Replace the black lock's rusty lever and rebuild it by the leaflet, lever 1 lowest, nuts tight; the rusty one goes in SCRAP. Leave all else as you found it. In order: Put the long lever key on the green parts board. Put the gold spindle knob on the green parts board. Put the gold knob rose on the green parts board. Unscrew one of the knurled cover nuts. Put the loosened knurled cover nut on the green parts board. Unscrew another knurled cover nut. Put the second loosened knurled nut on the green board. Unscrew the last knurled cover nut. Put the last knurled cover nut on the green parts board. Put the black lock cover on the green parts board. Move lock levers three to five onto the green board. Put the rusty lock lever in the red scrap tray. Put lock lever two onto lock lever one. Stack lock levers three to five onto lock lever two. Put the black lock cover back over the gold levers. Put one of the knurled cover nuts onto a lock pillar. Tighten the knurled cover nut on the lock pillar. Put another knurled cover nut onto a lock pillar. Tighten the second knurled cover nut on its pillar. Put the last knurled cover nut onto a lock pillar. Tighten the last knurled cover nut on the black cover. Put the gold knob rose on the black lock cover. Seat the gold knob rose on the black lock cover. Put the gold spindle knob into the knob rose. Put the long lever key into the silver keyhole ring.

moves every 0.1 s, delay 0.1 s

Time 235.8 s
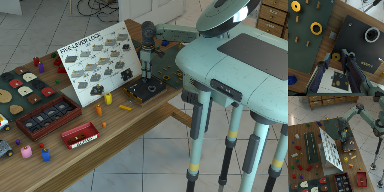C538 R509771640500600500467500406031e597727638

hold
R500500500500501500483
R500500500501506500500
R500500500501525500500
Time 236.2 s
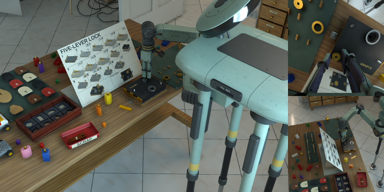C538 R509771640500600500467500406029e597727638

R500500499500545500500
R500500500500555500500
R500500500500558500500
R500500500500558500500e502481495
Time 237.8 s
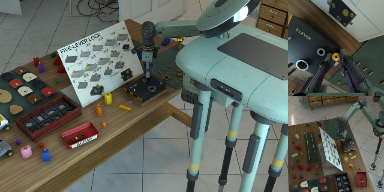C538 R509771640500600500523500597022e599709633

R500500501500559500500e500500500
R500500501500558500500e500497499
R500500501501557500500e500500500
R500500501500558500500e500498499
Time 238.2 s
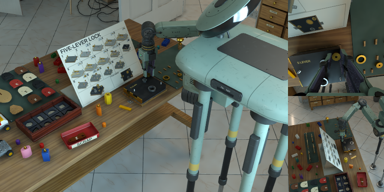C538 R509771640500600499587500549022e599709633

R500500501500559500500e500503501
R500500500500558500500e500499500
R501500500500559500500e500501500
R501500500500559500500e501499499
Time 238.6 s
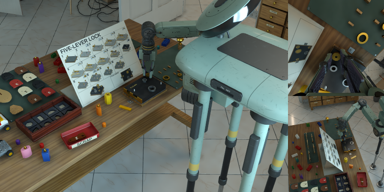C538 R508772640500600500595500469022e599709633

R501500500500555499500
R501500500500535499500
R501500500500514500500
hold
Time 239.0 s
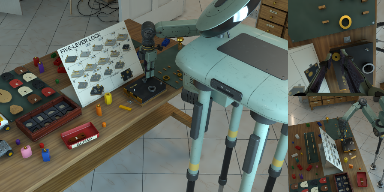C538 R508772640500600500552500414022e599707632

hold
R500500500500498499510
R500500500500494499508e500506503
R501500500500475500500
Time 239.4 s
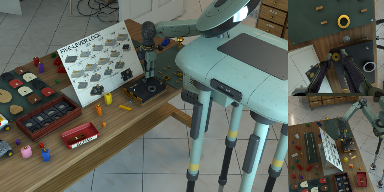C538 R508772640500600500550500413022e599706632

R501500500500455500500
R501500500500444500500
R501500500500442500500
R500500500500442500500
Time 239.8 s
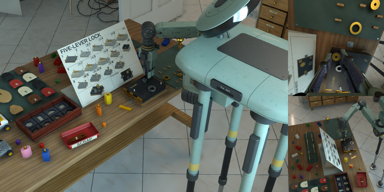C538 R508772640500600500587500451023e599713634

R499500500500442500500
R499500500500442500500e498520506
R500500500500442500500
R500500500500442500500
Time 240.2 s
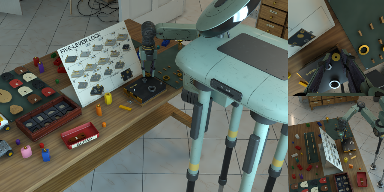C538 R509771640500600500595500532031e598720637

R500499500501442500500e498506502
R500500499500441500500e500499500
R500500500500442500500
R500500500500442500500e500500500
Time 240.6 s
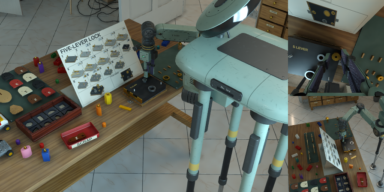C538 R508771640500600500540500592031e598724638

R500500500500442500500e500496499
R500500500500442500500
R500500500500443500500e500500500
R500500500500441500500e501496499
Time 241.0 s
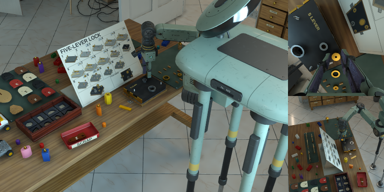C538 R509771640500600500451500587031e598724638

R501500500500441500500
R500500500500442500500e500500500
R500500500500441500500e500496499
R500500500500442500500
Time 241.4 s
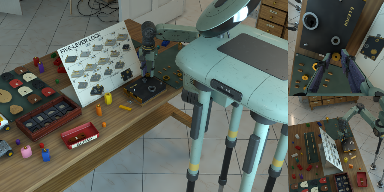C538 R509771640500600500405500531031e598724638

R500500500500443500500e501500500
R500500500500443500500e500495499
R500499500500443500500
R500500500500442500500
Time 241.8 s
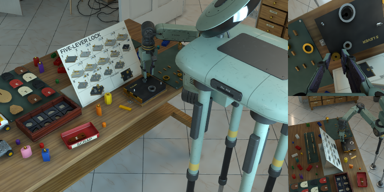C538 R509771640500600500413500451031e598723638

R500501501500446500500
R500500500500465500500
R500500500500485500500
R500500500
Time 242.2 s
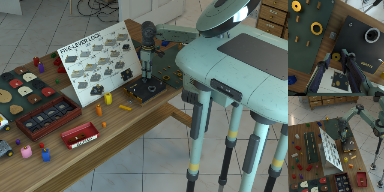C538 R509771640500600500466500406031e597728639

hold
R500500500500501500483
hold
R500500500500506500500
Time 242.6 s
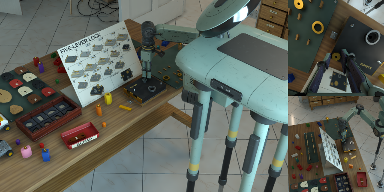C538 R509771640500600500467500405029e597728639

R500500500501525500500
R500500500501545500500
R500500500500556500500
R500500500500557500500
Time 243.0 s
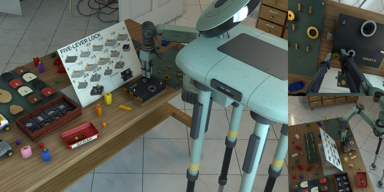C538 R509771640500600500438500422023e598726638

R500500500500557500500
R500500500500558500500e503479494
R500500500500559500500
R500500500500558500500
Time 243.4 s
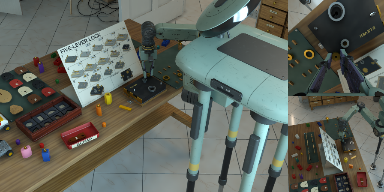C538 R509771640500600500400500492023e598718636

R500500500500558500500
R500500500500558500500
R500500500500559500500e500484494
R500500500500558500500e500497499
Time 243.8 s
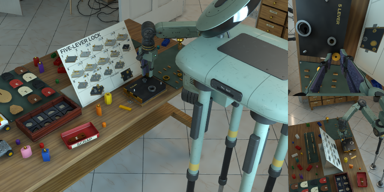C538 R509771640500600500427500569023e599710634

R500500500500558500500e500500500
R500500500500558500500e500504502
R500500500500558500500
R500500500500557500500e500503501
